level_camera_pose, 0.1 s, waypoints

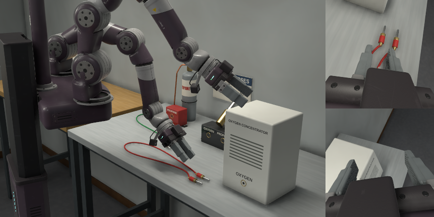R 241 374 1210, 78 57 -26, -33 1 -94, 94. L 91 678 1444, 59 63 -51, -64 -2 -77, 30. Base. Camera 742, 0 32 95, 100 0 0
R560594553578557474467501406094 L523669611559563449436498423030 B500500500

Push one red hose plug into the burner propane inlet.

R560593553 L524670609556561444429499429030
